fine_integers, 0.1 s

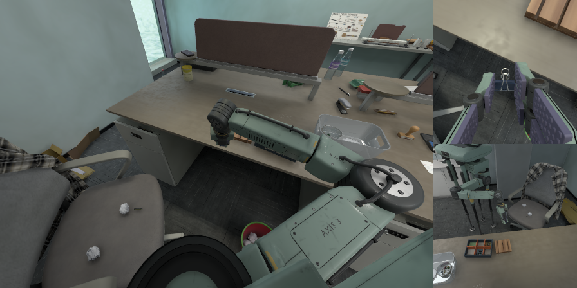R 673 -224 852, 41 -18 -90, -36 -93 3, 22. Base. Camera 231 -29 1333, 65 -25 -72, -36 -93 0
67309,-22418,85214,29073,-5368,6739,2211,0,0,0

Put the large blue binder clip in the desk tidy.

67173,-28363,85114,28707,-6895,6390,41,8,-1,0
